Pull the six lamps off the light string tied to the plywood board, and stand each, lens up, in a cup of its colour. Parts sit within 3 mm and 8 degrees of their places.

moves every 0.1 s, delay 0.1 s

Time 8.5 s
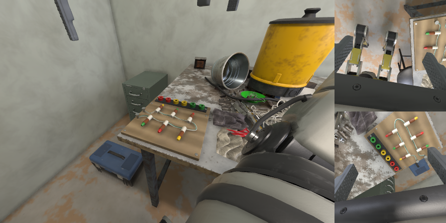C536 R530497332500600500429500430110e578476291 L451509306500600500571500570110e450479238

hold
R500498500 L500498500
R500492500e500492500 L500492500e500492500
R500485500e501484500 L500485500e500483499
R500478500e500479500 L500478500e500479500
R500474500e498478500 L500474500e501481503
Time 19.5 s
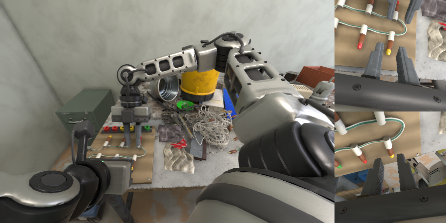C536 R475585318499591458600499496022e546519344 L473582302503571571600500496022e423495241

R499503500 L503513499
R500502500 L502509499
R500502500 L501505500e502502504
Le503499501
hold
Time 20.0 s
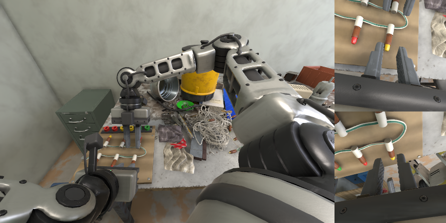C536 R475586318499591458600500496022e546520344 L475588302503571571600500496022e424499245

hold
L500500500
R500501499 L500501501
R500506496500501500500 L500506505
R500513493 L500512509
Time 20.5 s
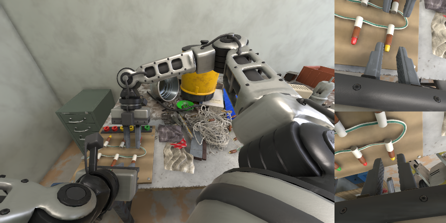C536 R475587317499591458600500496022e546520344 L475588303503571571600500496022e424500245

R499517492500501501500 L500515511
R499518492 L500515510
R500516493 L500515508
R500514495 L500513507
R500510497 L500508505
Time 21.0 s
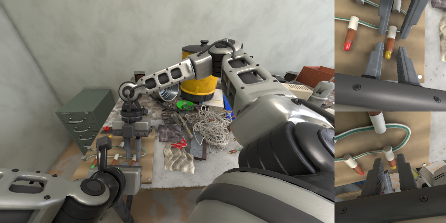C536 R475596313497591458600500495022e544523345 L475596308503571571600500496022e424507250

R500505499 L500504502500501500500
hold
hold
R500500500500500500478 L500500500500500500478
hold
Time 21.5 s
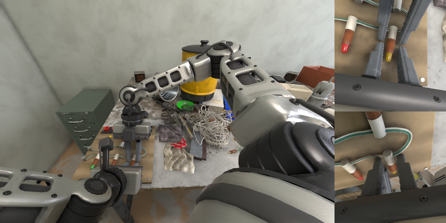C536 R475598313497591458600500495016e544524345 L475597308504571571600500495013e424508251

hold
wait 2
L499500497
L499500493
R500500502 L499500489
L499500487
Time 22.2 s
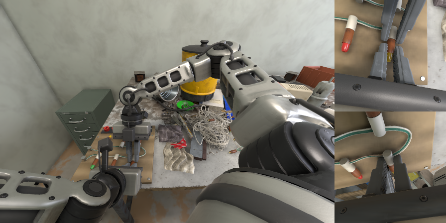C536 R475597312497590457600500495012e543524345 L474597307504570571600500495012e423509250

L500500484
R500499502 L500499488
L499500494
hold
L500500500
